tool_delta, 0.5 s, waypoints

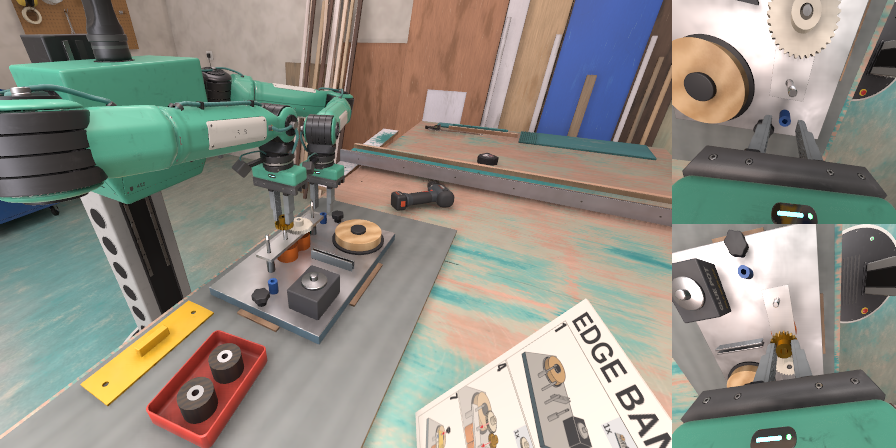R -121 366 650, 0 100 0, -88 0 48, 22. L -39 421 807, -1 100 0, -88 -1 48, 36. Base. Camera 1317, 0 51 86, 100 1 0

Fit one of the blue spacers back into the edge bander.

R500500504500500500479 L500501505500501500500 B501501500
